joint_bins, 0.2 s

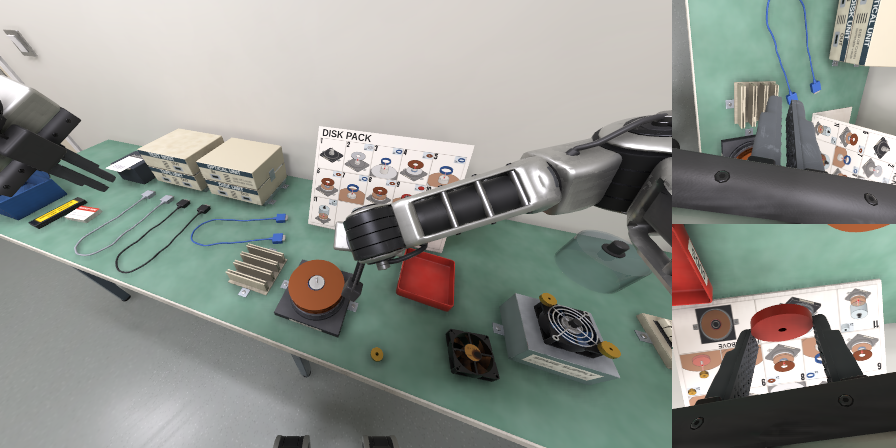R joints 90 23 -108 122 -135 89 -67, 428 -63 165, 60 -9 -79, 13 99 -1, 48. L joints 110 86 -86 126 87 -87 -75, 399 351 344, 48 0 -88, 80 -41 44, 6. Torso joints 461. Base. Head 0 46. Camera 121 0 534, 70 0 -72, 0 -100 0

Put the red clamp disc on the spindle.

124 100 131 120 129 133 133 88 128 128 128 128 128 128 128 19 128 128 128 128 128 128
